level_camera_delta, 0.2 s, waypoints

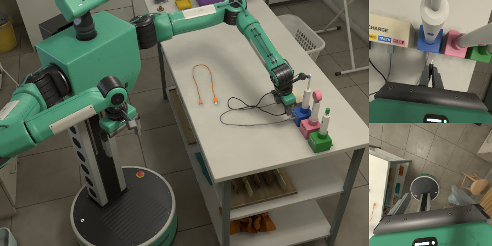R -252 982 971, 0 100 0, -69 0 -72, 110. L 367 1251 1382, 22 97 6, 25 0 -97, 9. Base. Camera 1345, -4 68 73, 100 6 0

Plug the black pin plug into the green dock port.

R500500500500500500500 L498510447500500500491 B500500500
